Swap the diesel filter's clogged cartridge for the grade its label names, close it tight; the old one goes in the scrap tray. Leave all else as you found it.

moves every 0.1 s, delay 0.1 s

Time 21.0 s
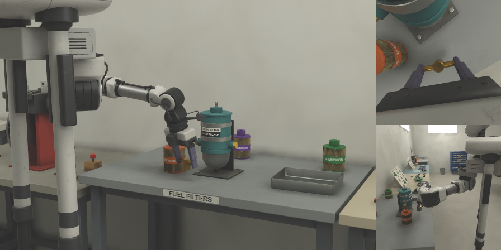C508 R497601685521596518564501423072e402532709

R500515500
R500507500
hold
hold
R500501500500500500516
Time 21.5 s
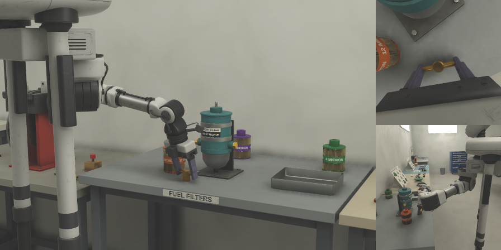C508 R497609685521596519566501424072e402537709

R500500500
hold
hold
hold
hold
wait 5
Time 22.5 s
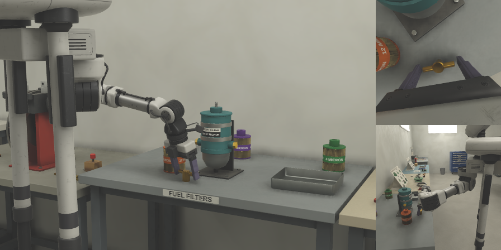C508 R497609685521596519566501424088e402537709

R500499500
hold
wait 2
R500488500500500500478
R500474501e498483500
R500460501
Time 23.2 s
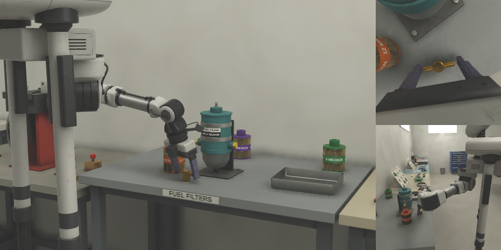C508 R497607685521596519566501425088e402536709

R501452501
R502446502e497471498
R504444504501500499500e498469497
R507443506e500471497
R510444509501500499500e504475497
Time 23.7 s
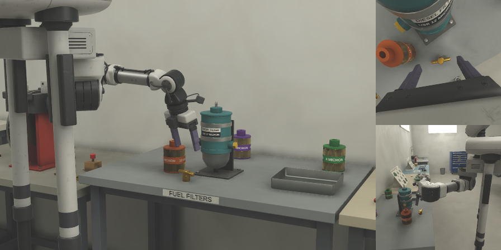C508 R498582686522595520565501424086e401522708

R515448512501500499500e508477498
R519452515e511479499
R523458519500500499500e516481499
R527465523501500499500
R532472527
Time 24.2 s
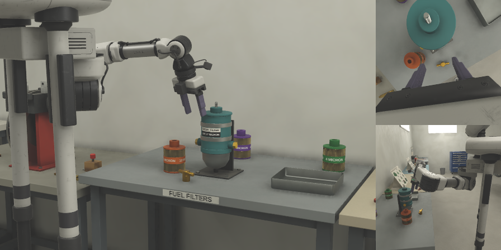C508 R507553693524595521565500424066e408509707

R535478529501500499500
R530489525
R522501518501500499500e516500501
R512515510e507505502
R504522503e500510503
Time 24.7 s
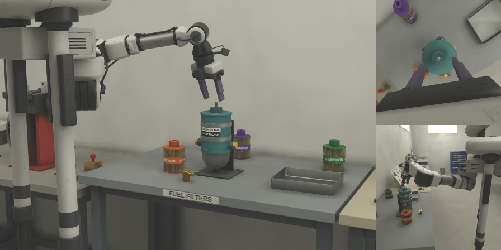C508 R521546705525594522565500424066e418507707

R500521500e497511503
R500515500e498505501
R500508500e499504501
Re499503501
hold
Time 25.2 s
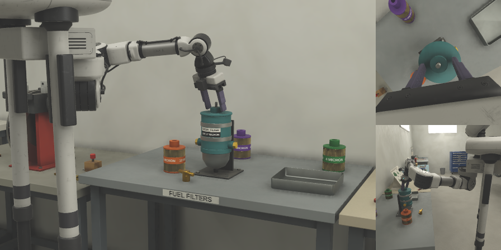C508 R522555706525594522565500424066e419511709

hold
R500500500500500500494
R500500500500500500460
R500500500500500500460
R500500500500500500460
R500500500500500500460
R500500500500500500460
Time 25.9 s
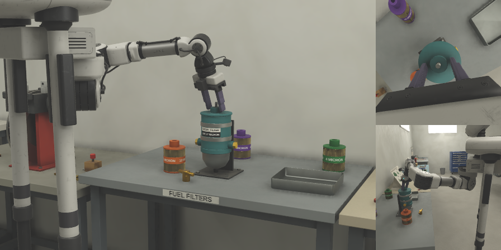C508 R522555706525594522565500424049e419511709

R500500500500500500490
R500500500500500500490
R500500500500500500490
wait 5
R501488500
R501476500
R500466500e503482495
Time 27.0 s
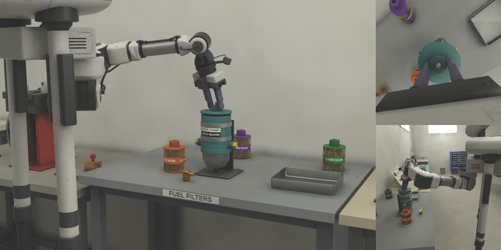C508 R522550706525594522565500424041e419510708

R500463499e501482495
R500463495e503481494
R502468488e506482494
R504479475500501500500e508486495
R505491463e511489496
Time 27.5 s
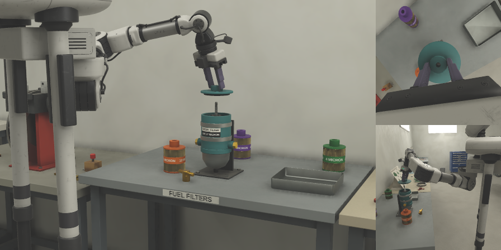C508 R523534702525594522565500424041e421502706

R506503454500501500500e515492497
R507512450500501500500e519494497
R507520452e520501499
R505525458500501500500e524517504
R504531464500502500500e524524506
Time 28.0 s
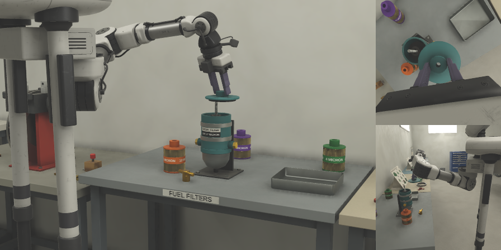C508 R526541676526594522564501423041e432501705

R504538468e521519504
R503545474500502500500e517516502
R502549479e515518502
R501552485499502500500e511521503
R501554489e510523503
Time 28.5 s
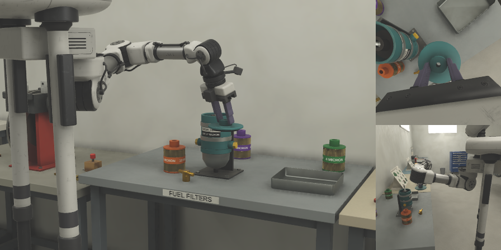C508 R528562664526594521562501421041e440509706

R500555494500501500500e509526503
R499555497500501500500e508527502
R499554498500502500500e506528502
R499553498e506527501
R499545499e505525500
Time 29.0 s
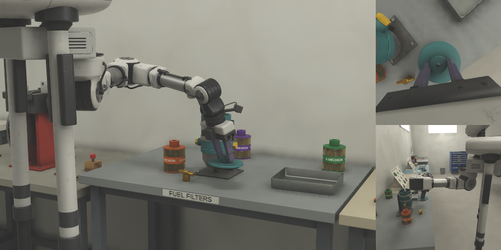C508 R528592662527594520559501420041e444523708

R499535500e503519500
R499523500
R500514500
R500506500
hold
